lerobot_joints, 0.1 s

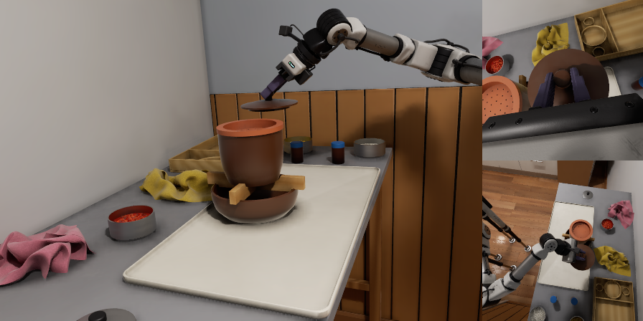R joints 38 96 -70 110 -116 75 51, 820 192 256, 70 30 -65, 39 -92 0, 27. Torso joints 564. Camera 92 984 375, 71 -66 -26, -69 -71 -8
{"j1.pos": 38.4, "j2.pos": 95.5, "j3.pos": -69.9, "j4.pos": 110.5, "j5.pos": -115.9, "j6.pos": 74.8, "j7.pos": 51.2, "grip.pos": 24, "t1.pos": 563.6}

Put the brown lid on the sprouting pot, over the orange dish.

{"j1.pos": 33.3, "j2.pos": 99.0, "j3.pos": -68.6, "j4.pos": 110.2, "j5.pos": -115.2, "j6.pos": 78.2, "j7.pos": 55.9, "grip.pos": 0, "t1.pos": 563.7}
